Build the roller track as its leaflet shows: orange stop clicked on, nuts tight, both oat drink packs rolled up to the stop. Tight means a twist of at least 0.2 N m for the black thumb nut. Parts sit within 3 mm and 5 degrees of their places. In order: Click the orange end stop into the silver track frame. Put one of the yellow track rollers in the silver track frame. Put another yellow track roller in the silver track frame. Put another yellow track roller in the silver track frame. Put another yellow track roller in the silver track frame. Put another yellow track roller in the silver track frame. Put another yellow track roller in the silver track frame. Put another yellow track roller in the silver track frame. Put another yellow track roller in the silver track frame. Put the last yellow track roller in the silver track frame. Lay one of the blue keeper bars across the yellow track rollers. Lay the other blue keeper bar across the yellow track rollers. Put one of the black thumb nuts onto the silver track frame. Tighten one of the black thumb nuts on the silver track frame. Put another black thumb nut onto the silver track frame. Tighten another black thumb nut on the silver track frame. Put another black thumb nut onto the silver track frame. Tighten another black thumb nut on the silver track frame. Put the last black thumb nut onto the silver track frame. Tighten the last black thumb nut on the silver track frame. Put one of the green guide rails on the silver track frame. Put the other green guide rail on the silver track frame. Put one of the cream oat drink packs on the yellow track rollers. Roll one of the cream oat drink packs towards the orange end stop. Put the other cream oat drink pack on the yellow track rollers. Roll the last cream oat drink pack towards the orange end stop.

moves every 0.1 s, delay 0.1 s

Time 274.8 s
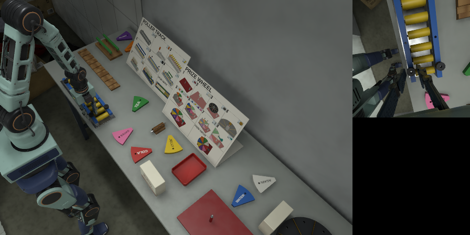C554 R392786466500600500559500581034e380632441

R499500500499444500500
R500500499500443500500
R500500499500443500500
R499500499499444500500
R500500500499443500500
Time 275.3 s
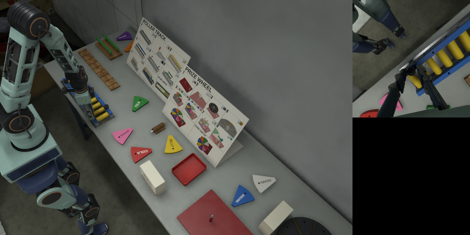C554 R391786466500600500457500590034e386632437

R501500500500444500500
R500500500500447500483
R500501500500470500500
R500500500500496500500
R500500500500525501500
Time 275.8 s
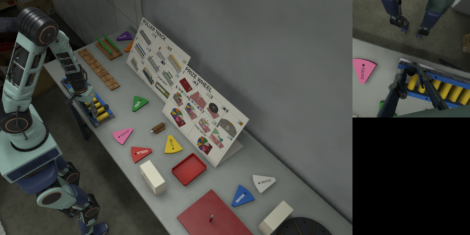C554 R391786466501600500405500532025e391634433

R500500500500546501500
R500500500501555500500
R500500500501558500500
R500500501500557500490
R500500501500557500500
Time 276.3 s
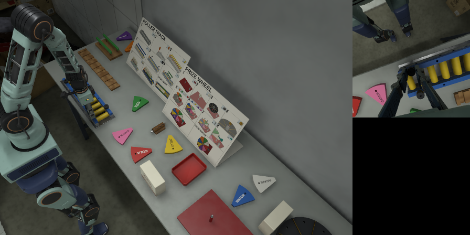C554 R391786466500600500466500594024e385632437

R500500501500557500500e484498511
R500500500500556500500
R500500500500556500500
R500500500500556500500
R501500500500557500500
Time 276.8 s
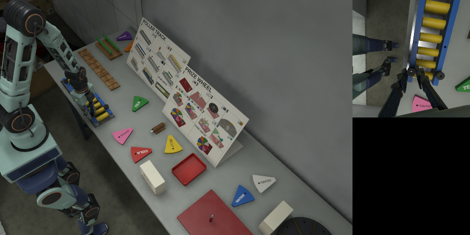C554 R392786466500600500566500575024e379632442

R501500500500557500500
R501500500500556500500
R501500500500556500500
R501500500500556500500
R501500500500557500500
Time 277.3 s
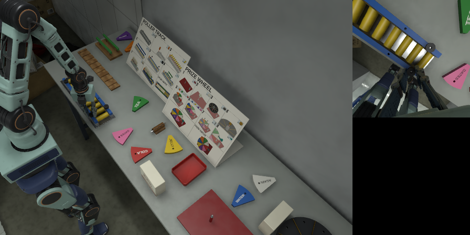C554 R392786466500600500598500478024e373632446

R500500500500557500500
R500500500500556500500
R500500500500556500500e486502510
R500500500500556500500
R500500500500556500500
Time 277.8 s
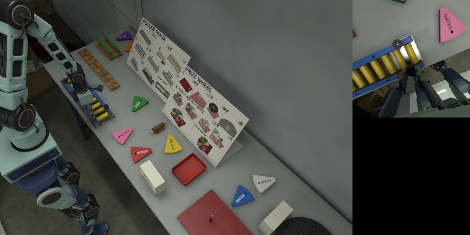C554 R392786466500600500527500404024e366633451

R500500500500556501500
R500500500500556501500e484504511
R500500500500556500500
R500500500500557500500
R500500500500557500500
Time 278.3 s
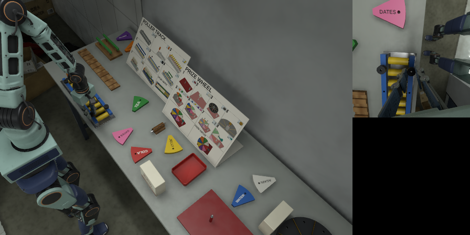C554 R393786466500600500429500430024e358635457

R499500500499557500500
R499500500499556500500e479509514
R500500500499558500500
R500500500500554500500
R500500500500534500500
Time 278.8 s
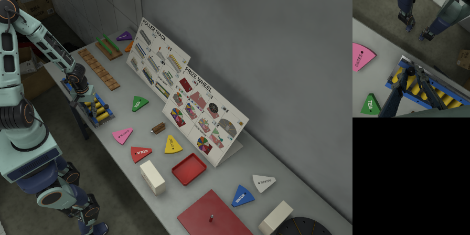C554 R392786466500600500404500527023e349639463

hold
hold
hold
R500500500500502500511
hold
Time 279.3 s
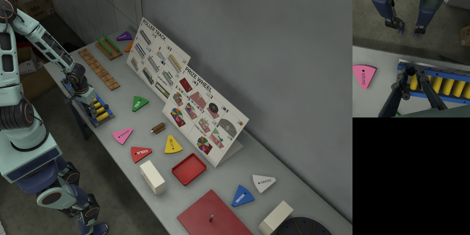C554 R393786466500600500411500545024e348639464

hold
hold
hold
hold
R499493499
R499485499
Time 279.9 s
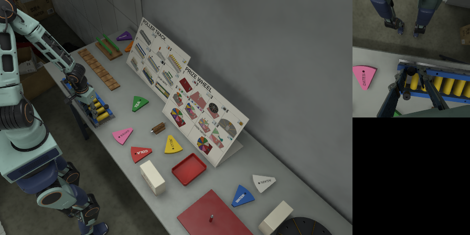C554 R393785466500600500411500546034e347639463

R499482500
R500484500
R501491500499500501500
hold
hold
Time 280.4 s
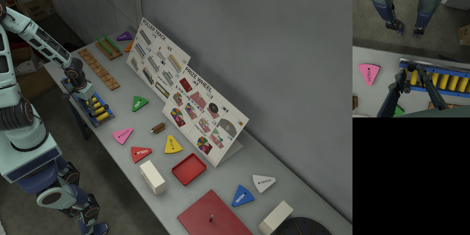C554 R393778466500600500411500546034e344635458

hold
hold
B500502500
B500505500
B500510500
B500514500
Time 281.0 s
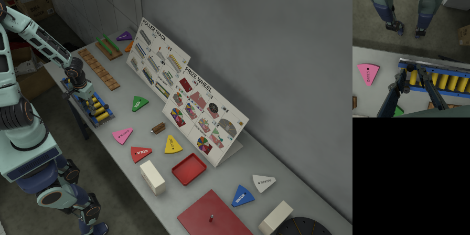C554 R391778467500600500411500546034e342635460

B500518500
B500521500
B500524500
B500528500
B500530500
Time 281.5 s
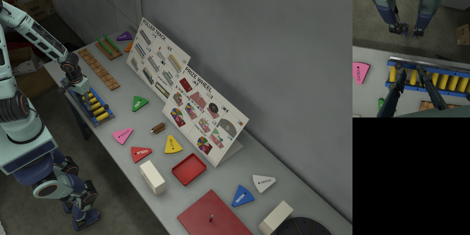C554 R384778477500600500411500546034e335635469

B500533500
B500535501
B500536501
B500537500
B500538500
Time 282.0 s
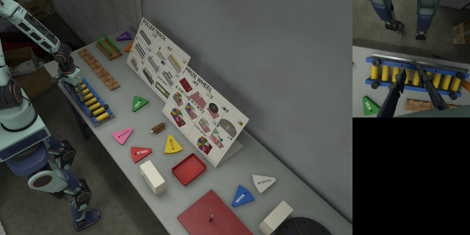C554 R372778492500600500411500546034e323635484

B500539500
B500539500
B500538500
B500537500
B500535500
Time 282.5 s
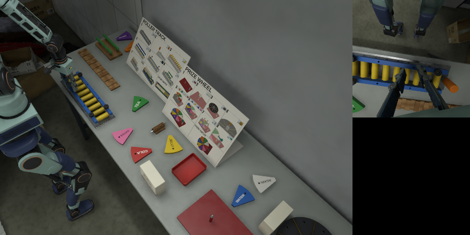C554 R360778508500600500411500546034e311635501

B500533501
B500531501
B500528500
B500526500
B500522500
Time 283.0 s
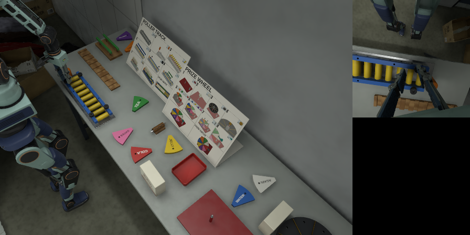C554 R350778521500600500411500546034e301635514

B500519500
B500515500
B500511500
B500507500
hold
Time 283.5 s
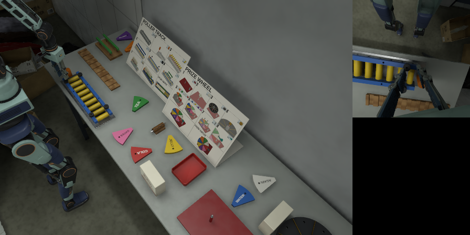C554 R345778527500600500411500546034e296635520

hold
hold
R506497510500496500492
R512494522500491500500
R520494536500485500500
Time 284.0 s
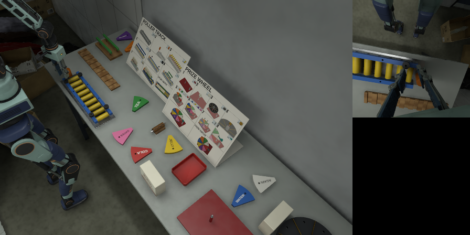C554 R348777532500600500408500540027e296636521

R526497545500481500500
R530499553501478500500
R531500555501476500500
R532501556501476499500
R531502555501477499500
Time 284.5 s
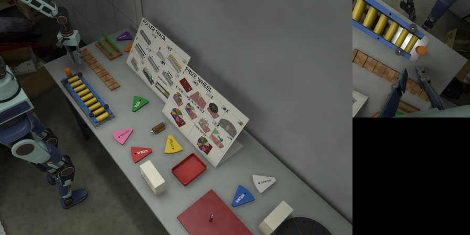C554 R363777559499600499400499500026e303647534

R531502555501477500500e522528522
R533501556502476500500e525530521
R532502555502477500500
R532501556502477499500
R529502551502479499500
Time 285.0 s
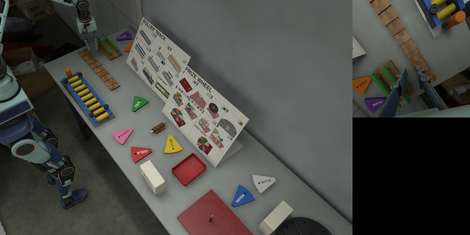C554 R380778589499600499410499457026e318665545

R524502544502481499500
R518505531502486500500
R511507518501493500500
R505505509501497499500
hold
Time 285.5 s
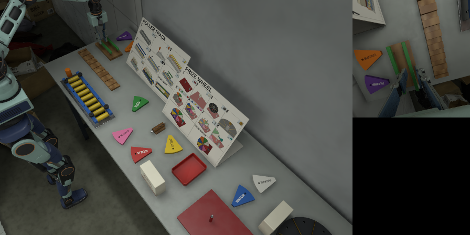C554 R389781603499600499421499439026e328678548

hold
R500500500501500500500
hold
R500502499
R500509498
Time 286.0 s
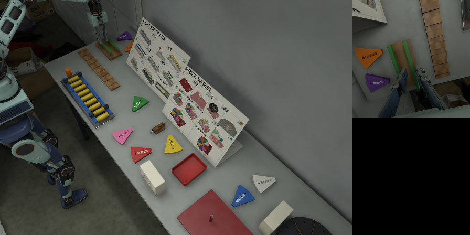C554 R389781603500600500421500439026e328678548

R500517497
R500521498
R500520500
R500512501
hold
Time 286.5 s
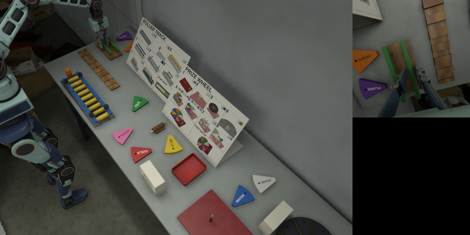C554 R389790602500600500421499439026e329682549

hold
R500499500500500500474
hold
hold
hold
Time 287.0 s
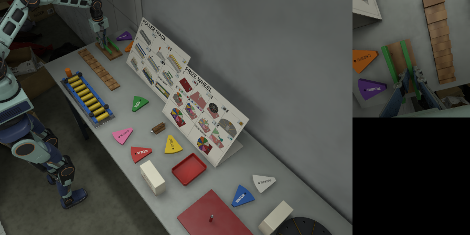C554 R389790603500600500421500439011e329682549

hold
hold
hold
hold
R499487499
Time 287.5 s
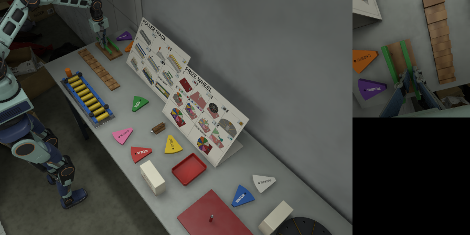C554 R389790603500600500421500439011e329682549

R499474495
R500469482
R500473467e488466488
R500480452e488462484
R500485441e491461480
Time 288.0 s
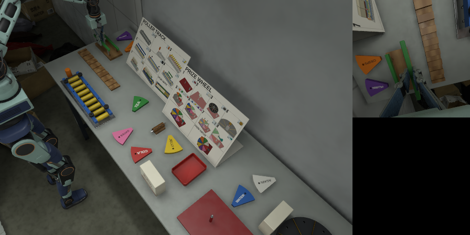C554 R389777589500600501421501439011e324666544

R500492435e495464478
R500497434e499469478
R500500435e502473478
R500499434e504475477
R500499433e506477476
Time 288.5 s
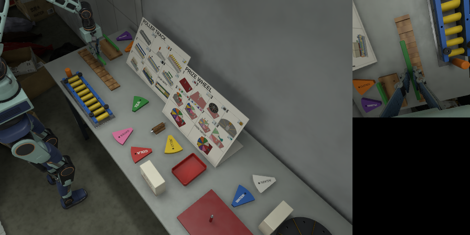C554 R388774554500600500421500439011e323648531

R500499434e509479475
R500499436e510482475
R500499436e511484474
R500499439e511486475
R500500446e511489478
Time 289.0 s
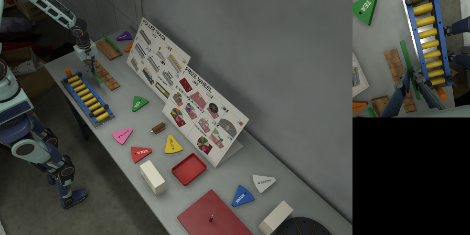C554 R388773519500600500421500439011e329637516

R500503462e510495487
R501506477e509500495
R500505490e505502500
Re502502501
hold
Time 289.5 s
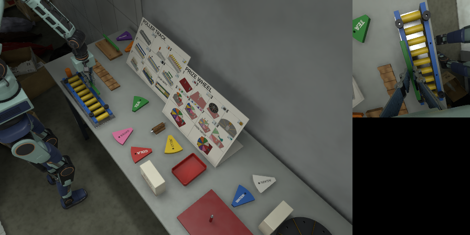C554 R387775507500600499421499439011e332636512

hold
R501500500
hold
R500504500
R500508500
R499509500
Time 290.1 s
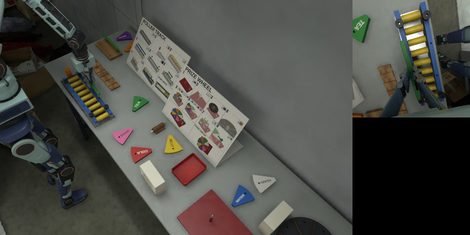C554 R388777507500600499421500439011e334637512

R499508500500499499500
R500505500
R500501500500500500500
hold
R500500500
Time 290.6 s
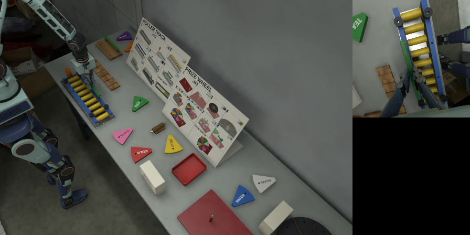C554 R387779508500600499421500439011e335638513

hold
R500502500
R500504500
R500505500
R500505500
hold
